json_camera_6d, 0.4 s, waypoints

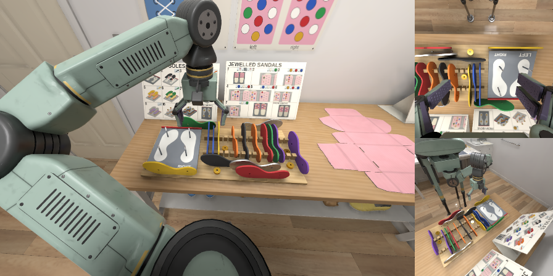R -18 -47 439, 0 71 71, -100 -4 4, 120. Base. Head 3 45. Camera 496, 0 -71 -71
{"arm": {"position": [-0.018, -0.047, 0.439], "rotation": [-0.052, 0.706, -0.707, -0.999, -0.037, 0.037], "gripper": 0.120}, "base": [0.000, 0.000, 0.000], "head": [0.051, 0.785]}

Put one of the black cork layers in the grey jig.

{"arm": {"position": [0.124, -0.094, 0.501], "rotation": [-0.052, 0.706, -0.707, -0.999, -0.036, 0.036], "gripper": 0.120}, "base": [0.000, 0.000, 0.000], "head": [0.050, 0.785]}
